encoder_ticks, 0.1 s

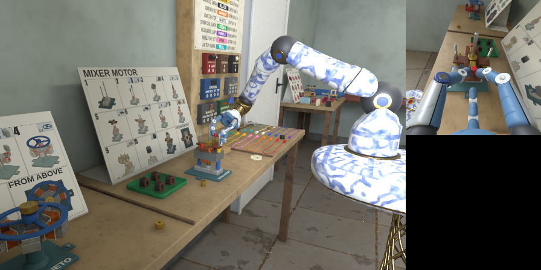R joints -5 60 -33 88 85 96 -36, 578 71 138, 8 90 -44, 91 -24 -32, 30, tips 0 -13 147, 9 8 147, -37 21 147. Torso joints 554. Base. Camera 94 1051 412, 47 -85 -25, -87 -49 3
1995,2725,1676,3052,3018,3137,1638,30,0,-13,147,9,8,147,-37,21,147,554,0,0,2048

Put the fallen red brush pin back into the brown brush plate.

1996,2727,1677,3054,3018,3135,1635,27,0,-11,146,8,6,146,-37,22,147,554,0,0,2048
